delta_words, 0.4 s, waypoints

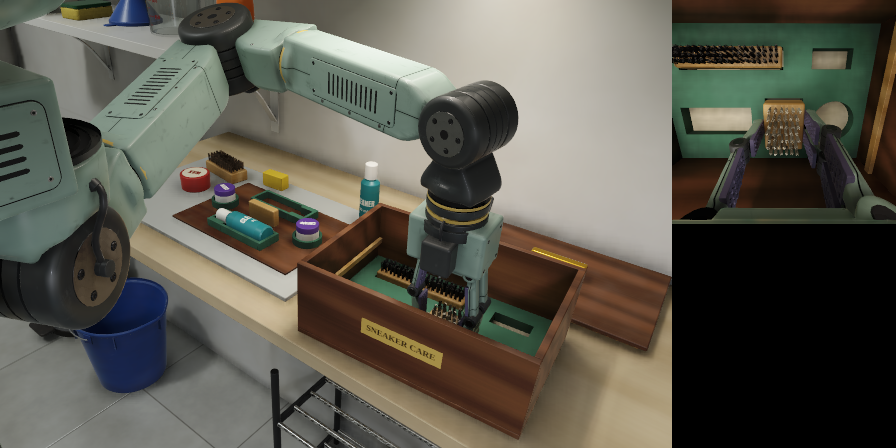R 137 406 491, 4 100 6, 82 0 -57, 49. Base. Camera 462, 1 49 87, 100 -3 0

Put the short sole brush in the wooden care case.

R right 1 down 10 away 2 tipnear 3 tipleft 2 close 9 B500500500
